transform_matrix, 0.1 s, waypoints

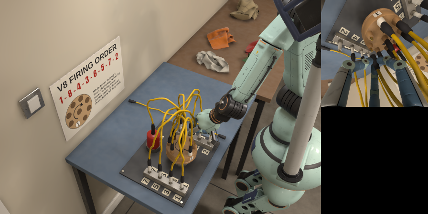R 296 225 1003, 53 -10 -84, 83 27 49, 9, tips 0 -12 145, 13 7 145, -9 6 145. Base. Camera 1 1007 1904, 37 -63 -69, -86 -52 1
matrix: -0.181 0.831 0.527 0.296 0.958 0.271 -0.099 0.225 -0.225 0.486 -0.844 1.003; gripper: 0.009; thumb: 0.000 -0.012 0.145; index: 0.013 0.007 0.145; middle: -0.009 0.006 0.145
base: 0.000 0.000 0.000

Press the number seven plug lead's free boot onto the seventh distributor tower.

matrix: -0.182 0.828 0.531 0.300 0.957 0.272 -0.096 0.226 -0.224 0.491 -0.842 1.002; gripper: 0.000; thumb: 0.001 0.002 0.137; index: -0.009 -0.006 0.129; middle: 0.011 -0.001 0.133
